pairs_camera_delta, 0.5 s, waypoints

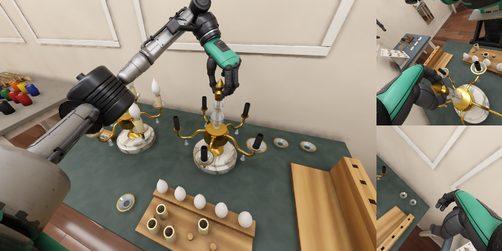R 489 -123 186, 7 76 65, 19 -64 74, 41, tips 15 19 124, 23 75 125, 6 75 125, -10 40 66, -22 39 60. L 95 -103 452, 6 77 63, -67 -44 60, 20, tips 15 -29 124, 24 -65 125, 6 -63 125, -10 -41 57, -21 -40 52. Base. Head 23 32. Camera 520, -6 -76 -64

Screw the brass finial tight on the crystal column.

R: position x=-1 y=+0 z=-1 grip=+1 thumb thumb_x=+0 thumb_y=+0 thumb_z=+0 index index_x=+0 index_y=+0 index_z=+0 ring ring_x=+0 ring_y=+0 ring_z=+0 little little_x=+0 little_y=+0 little_z=+0 | L: position x=-2 y=+0 z=+1 rotation rx=-0.4 ry=-9.1 rz=-7.6 grip=+1 thumb thumb_x=+0 thumb_y=+1 thumb_z=+0 index index_x=+0 index_y=-1 index_z=+0 middle middle_x=+0 middle_y=-1 middle_z=+0 ring ring_x=+0 ring_y=+0 ring_z=+0 little little_x=+0 little_y=-1 little_z=-1 | base forward=+0 left=+0 turn_left=+0.0
